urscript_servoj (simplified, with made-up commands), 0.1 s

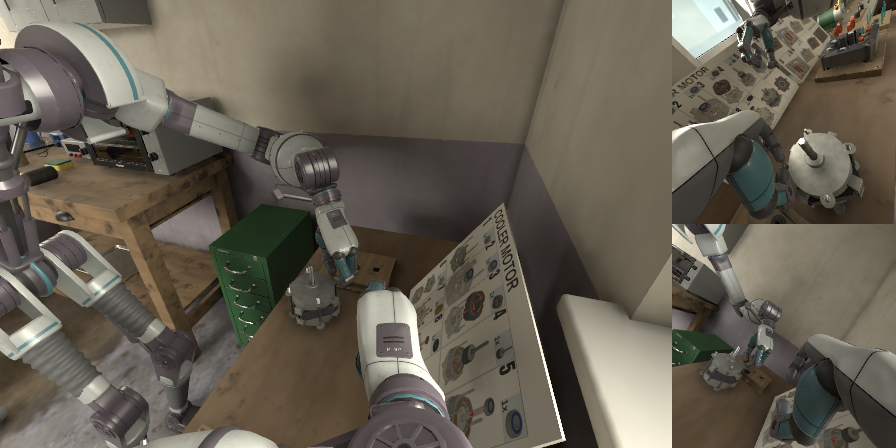R joints 76 30 -42 72 119 -80 -76, 771 -63 169, -9 56 -82, -14 81 57, 19, tips 24 31 133, 25 86 135, 8 54 93. L joints 63 51 -49 117 57 -64 9, 642 149 78, -1 0 -100, -72 69 1, 3, tips 24 -42 133, 27 -76 135, 9 -55 85. Torso joints 458. Base. Camera 811 -359 535, -27 82 -51, 96 28 -4
right: servoj([1.3349, 0.5217, -0.7390, 1.2483, 2.0812, -1.3963, -1.3281])
right: rq_move(214)
right: set_thumb([0.024, 0.031, 0.133])
right: set_index([0.025, 0.086, 0.135])
right: set_middle([0.008, 0.054, 0.093])
left: servoj([1.0976, 0.8979, -0.8465, 2.0468, 0.9913, -1.1115, 0.1546])
left: rq_move(248)
left: set_thumb([0.024, -0.042, 0.133])
left: set_index([0.027, -0.076, 0.135])
left: set_middle([0.009, -0.055, 0.085])
set_torso([0.458])
set_base([0.000, 0.000, 0.0000])

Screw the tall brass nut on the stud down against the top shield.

right: servoj([1.3352, 0.5214, -0.7393, 1.2467, 2.0809, -1.3969, -1.3288])
right: set_thumb([0.024, 0.030, 0.133])
right: set_middle([0.008, 0.055, 0.093])
left: servoj([1.0321, 0.8502, -0.8130, 2.1356, 0.6634, -1.2722, 0.6211])
left: rq_move(254)
left: set_thumb([0.024, -0.045, 0.133])
left: set_index([0.027, -0.074, 0.135])
left: set_middle([0.009, -0.055, 0.093])
set_base([0.000, 0.000, 0.0003])
